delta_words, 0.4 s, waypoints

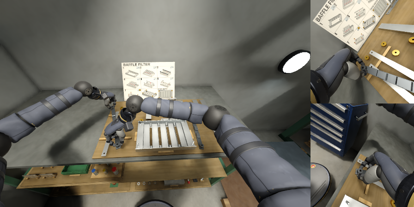R -178 457 245, 2 98 -20, -99 -1 -11, 6, tips 16 32 124, 18 60 125, 7 44 65, -9 41 58, -21 41 53. L -280 458 501, 0 100 0, -39 0 -92, 5, tips 16 -32 124, 16 -60 125, 7 -44 65, -10 -41 57, -21 -41 52. Base. Camera 1401, 0 65 76, 100 0 0

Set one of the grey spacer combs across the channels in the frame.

R right 108 up 14 near 6 ccw 18 tipright 1 close 6t501521492i502480492m500501498r499501499l500501498 L right 33 up 14 near 48 ccw 18 close 5t502481493i504521492m500499498r499499499l500499499 B500500500
